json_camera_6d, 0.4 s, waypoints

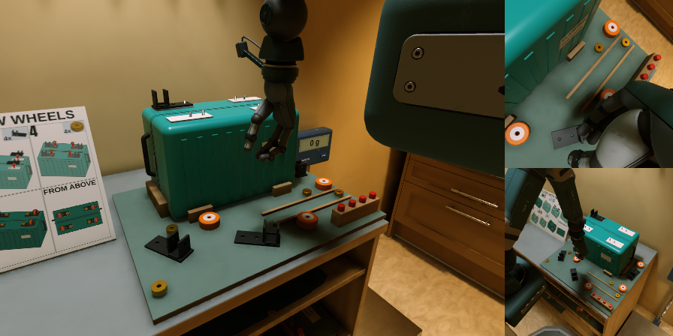R 7 -36 557, -55 84 7, 67 39 63, 19, tips 15 30 124, 21 64 125, 4 64 125. Base. Camera 399, 1 -91 -41
{"arm": {"position": [0.007, -0.036, 0.557], "rotation": [-0.503, -0.391, 0.771, 0.670, 0.386, 0.634], "gripper": 0.019, "thumb": [0.015, 0.030, 0.124], "index": [0.021, 0.064, 0.125], "middle": [0.004, 0.064, 0.125]}, "base": [0.000, 0.000, 0.000]}

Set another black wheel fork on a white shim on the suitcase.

{"arm": {"position": [0.045, 0.032, 0.560], "rotation": [-0.045, -0.418, 0.907, 0.789, 0.542, 0.289], "gripper": 0.019, "thumb": [0.015, 0.030, 0.124], "index": [0.021, 0.064, 0.125], "middle": [0.004, 0.064, 0.125]}, "base": [0.000, 0.000, 0.000]}
